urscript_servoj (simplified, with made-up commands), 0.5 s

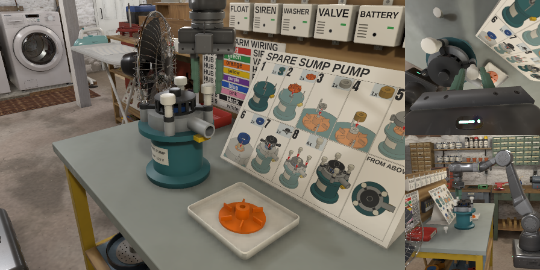R joints 12 31 60 0 89 -53, 575 -181 214, 0 0 -100, 65 -76 0, 36. Torso joints 382. Base. Camera 156 -691 396, 57 72 -41, 78 -62 -1
servoj([0.2174, 0.5461, 1.0449, 0.0003, 1.5461, -0.9308])
rq_move(171)
set_torso([0.382])
set_base([0.000, 0.000, 0.0000])

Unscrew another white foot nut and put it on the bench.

servoj([0.2187, 0.5497, 1.0415, 0.0009, 1.5481, -1.0426])
rq_move(255)
set_base([0.000, 0.000, -0.0003])
